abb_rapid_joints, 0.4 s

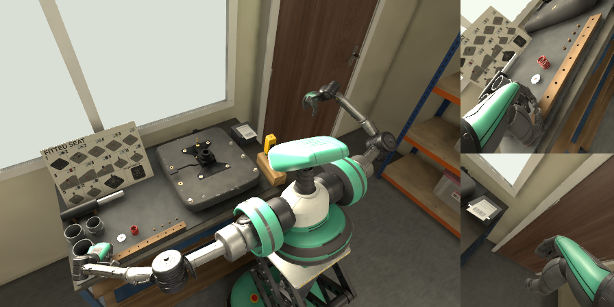R joints 92 84 -43 112 -106 92 -152, 496 -418 1053, 2 -14 -99, 99 -13 4, 55, tips 15 12 125, 21 82 126, 4 82 126, -13 83 122, -28 85 109. L joints 64 95 -74 51 150 -67 -90, 384 695 782, 4 -1 -100, -87 49 -4, 4, tips 18 -33 106, 19 -59 108, 6 -44 69, -10 -40 61, -21 -40 55. Torso joints 150. Base. Camera -296 558 1914, 60 -38 -71, -52 -85 2
T_ROB_R: MoveAbsJ [91.6,84.0,-43.2,112.1,-106.0,92.4,-152.4], vmax, fine, tool0;
T_ROB_R: g_MoveTo 55.3;
T_ROB_R: Set_thumb [14.9,11.9,124.6];
T_ROB_R: Set_index [20.9,82.3,125.6];
T_ROB_R: Set_middle [3.8,82.1,125.7];
T_ROB_R: Set_ring [-12.5,82.6,121.6];
T_ROB_R: Set_little [-27.7,84.7,109.4];
T_ROB_L: MoveAbsJ [64.0,94.7,-74.2,51.4,150.0,-66.8,-89.9], vmax, fine, tool0;
T_ROB_L: g_MoveTo 3.6;
T_ROB_L: Set_thumb [17.9,-32.7,106.4];
T_ROB_L: Set_index [18.6,-59.1,108.3];
T_ROB_L: Set_middle [6.2,-43.7,68.7];
T_ROB_L: Set_ring [-9.9,-40.3,61.1];
T_ROB_L: Set_little [-20.9,-39.8,55.1];
Set_torso [149.9];
Set_base [0.0,0.0,0.0];

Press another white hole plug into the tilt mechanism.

T_ROB_R: g_MoveTo 55.6;
T_ROB_R: Set_thumb [15.0,11.7,124.6];
T_ROB_R: Set_index [20.8,82.5,125.6];
T_ROB_R: Set_middle [3.8,82.3,125.7];
T_ROB_R: Set_ring [-12.5,82.8,121.6];
T_ROB_R: Set_little [-27.6,84.7,109.4];
T_ROB_L: MoveAbsJ [66.2,98.1,-67.2,56.8,142.3,-70.4,-82.7], vmax, fine, tool0;
T_ROB_L: g_MoveTo 0.5;
T_ROB_L: Set_thumb [17.8,-34.7,105.2];
T_ROB_L: Set_index [19.3,-55.3,106.7];
T_ROB_L: Set_middle [6.1,-43.7,66.6];
T_ROB_L: Set_ring [-9.9,-41.2,59.9];
T_ROB_L: Set_little [-20.9,-40.8,54.1];
Set_base [0.1,0.0,0.0];
